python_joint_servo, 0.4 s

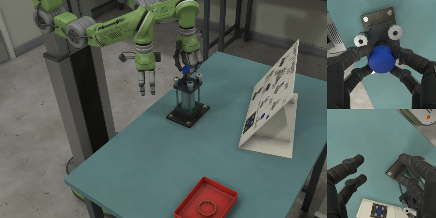R joints -2 -8 78 46 112 157 -14, 520 -182 227, 0 0 -100, -62 79 0, 52, tips 18 -34 147, 18 34 147, -18 34 147, -18 -34 146. L joints -22 23 44 48 114 154 -59, 571 4 222, 0 1 -100, 96 -27 0, 28, tips 19 22 146, 18 -22 146, -18 -22 146, -18 22 146. Torso joints 841. Base. Camera 1224 -984 935, -49 62 -61, 81 59 -5
right.servo_j([-0.036, -0.139, 1.369, 0.797, 1.961, 2.735, -0.240])
right.gripper.move(0.052)
right.move_thumb(0.018, -0.034, 0.147)
right.move_index(0.018, 0.034, 0.147)
right.move_middle(-0.018, 0.034, 0.147)
right.move_ring(-0.018, -0.034, 0.146)
left.servo_j([-0.380, 0.394, 0.770, 0.845, 1.993, 2.691, -1.032])
left.gripper.move(0.028)
left.move_thumb(0.019, 0.022, 0.146)
left.move_index(0.018, -0.022, 0.146)
left.move_middle(-0.018, -0.022, 0.146)
left.move_ring(-0.018, 0.022, 0.146)
torso.move(0.841)
base.move(0.000, 0.000, 0.000)

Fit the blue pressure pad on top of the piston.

right.servo_j([-0.037, -0.140, 1.370, 0.797, 1.960, 2.736, -0.240])
right.move_ring(-0.018, -0.034, 0.147)
left.servo_j([-0.330, 0.282, 1.072, 0.701, 1.861, 2.836, -1.214])
left.gripper.move(0.051)
left.move_thumb(0.018, 0.033, 0.146)
left.move_index(0.018, -0.033, 0.146)
left.move_middle(-0.018, -0.035, 0.146)
left.move_ring(-0.018, 0.035, 0.146)
